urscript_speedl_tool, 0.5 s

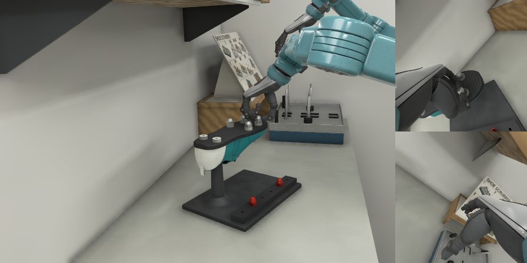R 335 117 1321, 0 100 0, -88 0 48, 96, tips 15 -12 123, 21 106 124, 4 106 125. L 157 273 1002, 0 100 -1, 90 -1 -43, 5, tips 18 -32 106, 18 -61 107, 7 -43 68. Base. Camera 470, -1 28 96, 100 5 0

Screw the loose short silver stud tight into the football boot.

speedl(in_tool([0.000, 0.000, 0.000, 0.00, 0.00, 0.00]), a=5) # right
rq_move(0) # right
set_thumb([0.000, 0.000, 0.000]) # right
set_index([0.000, 0.000, 0.000]) # right
set_middle([0.000, 0.000, 0.000]) # right
speedl(in_tool([0.001, -0.004, 0.001, 0.00, 0.00, 1.78]), a=5) # left
rq_move(255) # left
set_thumb([0.000, 0.003, 0.003]) # left
set_index([-0.002, -0.003, 0.003]) # left
set_middle([0.000, 0.000, -0.006]) # left
set_base([0.000, 0.000, 0.000])
